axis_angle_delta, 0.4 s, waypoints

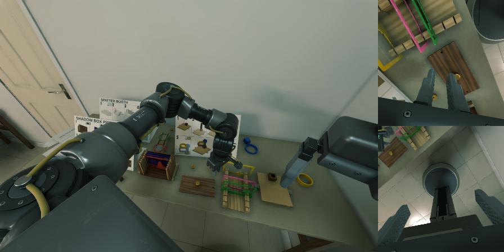R 309 -74 568, 0 0 -100, 0 -100 0, 110. L 508 159 167, 0 0 -100, -95 32 0, 20. Base. Head 36 40. Camera 119 49 782, 62 44 -64, 58 -81 0

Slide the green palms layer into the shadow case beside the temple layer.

right position: 0.0 0.0 -0.1
left position: 1.9 -7.5 -0.5; rotation: 0.01 -0.01 1.00 36.4
base: 0.0 0.0 0.0
